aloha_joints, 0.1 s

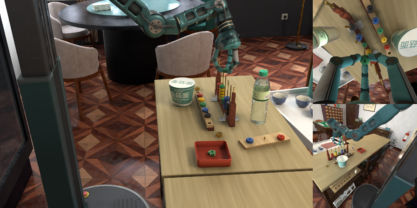R joints -10 38 68 -38 -92 -113, 600 24 985, -1 0 -100, -45 89 0, 22, tips 0 -20 152, 17 10 151, -16 9 152. Torso joints 793. Base. Camera 222 -1224 1492, 6 89 -46, 100 -9 -4
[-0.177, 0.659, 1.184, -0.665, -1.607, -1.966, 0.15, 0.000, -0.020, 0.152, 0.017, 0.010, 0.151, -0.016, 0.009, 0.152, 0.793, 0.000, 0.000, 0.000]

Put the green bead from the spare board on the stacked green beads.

[-0.175, 0.658, 1.140, -0.664, -1.571, -1.940, 0.05, 0.000, -0.016, 0.150, 0.012, 0.006, 0.150, -0.011, 0.007, 0.150, 0.793, 0.000, 0.000, 0.001]
